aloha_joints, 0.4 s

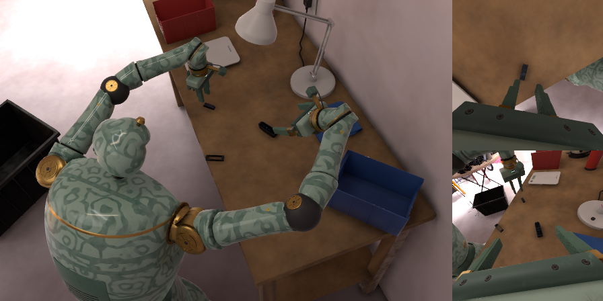R joints -1 121 24 82 -36 86 -101, 597 -347 1002, 25 76 -59, 95 -30 1, 110. L joints 133 -3 -106 42 -102 114 -86, 681 13 879, -1 -1 -100, -100 4 1, 32. Torso joints 91. Camera -219 -623 2053, 49 31 -81, 43 -90 -9
[2.316, -0.058, -1.846, 0.742, -1.774, 1.987, -1.496, 0.29, -0.012, 2.106, 0.424, 1.428, -0.631, 1.500, -1.757, 1.00, 0.091]

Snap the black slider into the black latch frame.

[2.231, -0.104, -1.860, 0.668, -1.788, 1.921, -1.500, 0.29, -0.011, 2.105, 0.424, 1.428, -0.631, 1.500, -1.757, 1.00, 0.091]
